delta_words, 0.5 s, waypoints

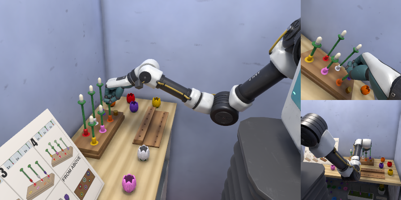R -156 466 825, -31 95 4, -94 -32 9, 0, tips 35 65 102, 20 42 63, 5 40 64, -10 38 59, -22 37 55. Base. Camera 597, 1 48 88, 100 -3 0

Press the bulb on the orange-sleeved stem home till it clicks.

R right 4 down 27 near 1 tipaway 0t500501500i500500500m500500499r500500500l500500501 B500500500
